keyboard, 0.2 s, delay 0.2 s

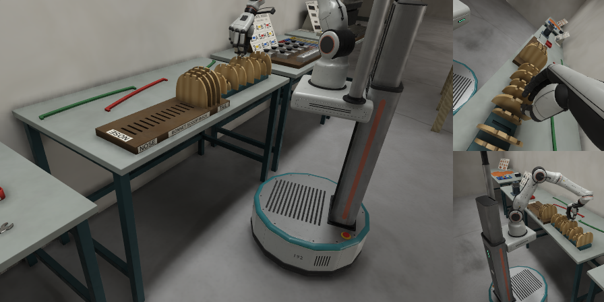R 111 395 1708, 0 100 1, -56 1 -83, 19, tips 21 47 177, 34 86 178, 9 87 178, -14 57 94, -30 56 84. Base. Camera 1381, 3 51 86, 100 -6 0

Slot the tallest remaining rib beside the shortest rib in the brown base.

> a1 f1 s1
